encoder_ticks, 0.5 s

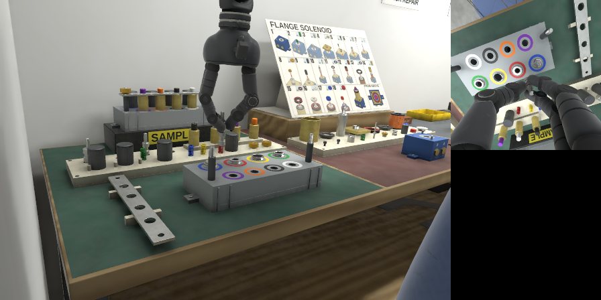R joints 120 19 -108 119 -67 19 123, 612 37 138, 3 3 -100, 38 92 4, 0, tips 0 -10 176, 15 12 178, -15 7 177. Torso joints 603. Base. Camera 55 386 268, 81 -51 -28, -52 -85 4
3417,2263,814,3407,1283,2260,3446,0,0,-10,176,15,12,178,-15,7,177,603,0,0,2048

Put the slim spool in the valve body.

3405,2285,811,3452,1285,2240,3465,0,0,-5,174,15,7,177,-15,6,176,603,0,0,2048
